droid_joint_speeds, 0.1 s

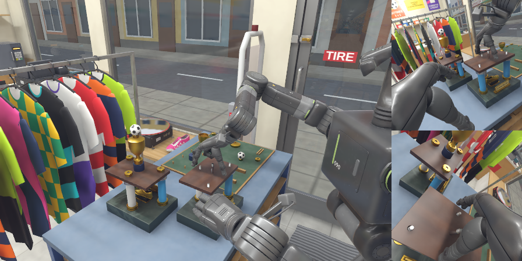R joints 112 26 -104 104 73 -95 110, 490 -110 1109, 0 0 -100, 82 -57 0, 96, tips 16 -13 123, 24 107 124, 6 107 125, -10 41 74, -22 39 69. L joints 52 51 -31 97 109 -67 -12, 475 175 1138, -10 -56 -82, -64 67 -38, 96, tips 15 12 123, 21 -106 124, 4 -106 125, -13 -107 122, -28 -104 102. Torso joints 354. Base. Camera 563 691 1606, -3 -91 -40, -100 3 0

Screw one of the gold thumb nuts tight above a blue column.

[0.00, 0.00, 0.00, 0.00, 0.00, 0.00, 0.00, 0.00, 0.000, 0.000, 0.000, 0.000, 0.000, 0.000, 0.000, 0.000, 0.000, -0.003, 0.004, -0.009, 0.012, -0.010, -0.019, 0.00, 0.00, 0.00, 0.00, 0.00, 0.00, 0.00, 0.00, 0.000, 0.000, 0.000, 0.000, 0.000, 0.000, 0.000, 0.000, 0.000, 0.000, 0.000, 0.000, 0.000, 0.000, 0.000, 0.000, 0.000, 0.000, 0.00]
